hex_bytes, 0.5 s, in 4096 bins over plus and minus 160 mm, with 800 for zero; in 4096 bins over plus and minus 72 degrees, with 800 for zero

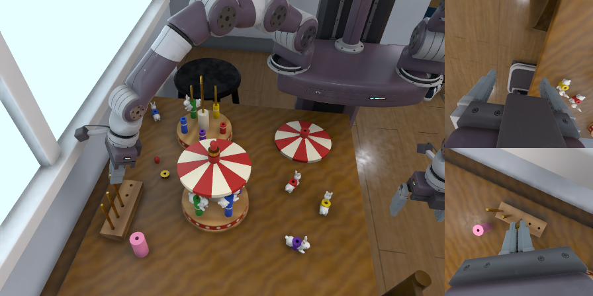R -271 675 533, -31 94 -16, -44 0 90, 7. L 468 702 446, 0 100 0, -99 0 16, 94. Base. Camera 829, 0 73 68, 100 0 0

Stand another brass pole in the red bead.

7049003857558069D8FFF800800800800800800000800800800
